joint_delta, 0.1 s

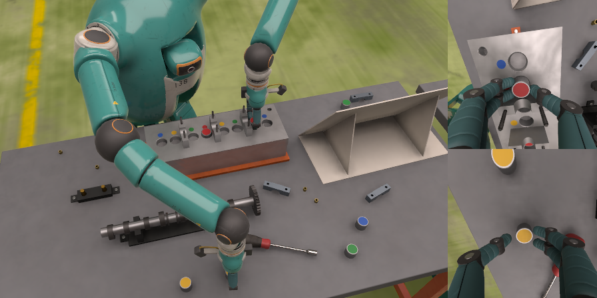R joints 92 58 -97 50 110 -73 -122, 600 -407 39, 0 0 -100, -64 77 0, 35, tips 0 -26 145, 12 25 147, -12 25 147. L joints 125 34 -105 100 -66 63 30, 407 -17 122, 0 0 -100, 63 -77 0, 23, tips 0 20 144, 12 -20 146, -12 -20 146. Torso joints 470. Base. Camera 811 -712 991, -37 50 -78, 81 59 -1

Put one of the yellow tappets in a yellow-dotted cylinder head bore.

R492496502496498506499500t500500500i500499500m500500500 L495498497502494495503485t500492497i500507498m500506498
